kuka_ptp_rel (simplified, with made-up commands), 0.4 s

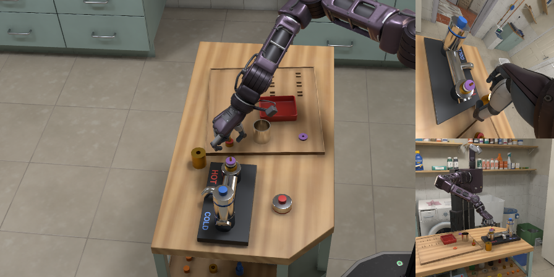R joints 93 72 -120 105 56 -33 44, 495 -313 120, 0 0 -100, 99 17 0, 28, tips 13 10 92, 13 66 92, 5 36 62, -8 34 55, -18 33 50. Torso joints 762. Base. Camera 886 755 1319, -21 -67 -72, -93 35 -6

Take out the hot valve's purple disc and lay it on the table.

PTP_REL {A1 0.31, A2 -2.25, A3 -0.30, A4 -1.12, A5 4.32, A6 1.58, A7 -6.15}
GRIP(21.3)
SET_thumb({thumb_x 0.1, thumb_y 2.3, thumb_z -0.4})
SET_index({index_x 0.3, index_y -3.1, index_z -0.2})
SET_ring({ring_x 0.2, ring_y -0.1, ring_z -1.4})
